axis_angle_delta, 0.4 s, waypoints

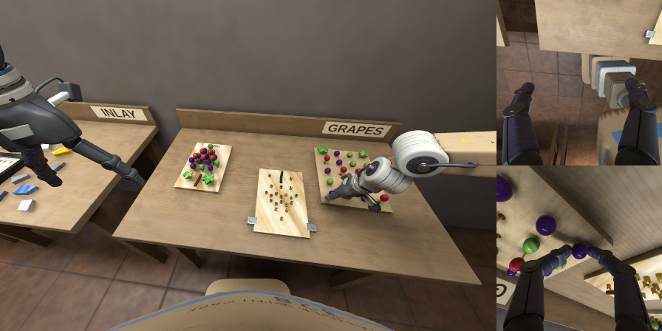R 419 -312 42, 38 3 -92, -49 86 -18, 20, tips 0 -18 147, 0 19 148. L 274 270 321, 0 0 -100, 0 -100 0, 126, tips 0 75 146, 0 -74 147. Base. Camera 97 -1 557, 67 0 -75, -1 -100 0

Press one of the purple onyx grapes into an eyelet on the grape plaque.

right position: 0.0 0.0 0.4; gripper: 0.3; thumb: 0.0 1.3 -0.7; index: 0.0 -2.1 -0.9
left position: 0.0 0.0 0.0
base: 0.0 0.0 0.0
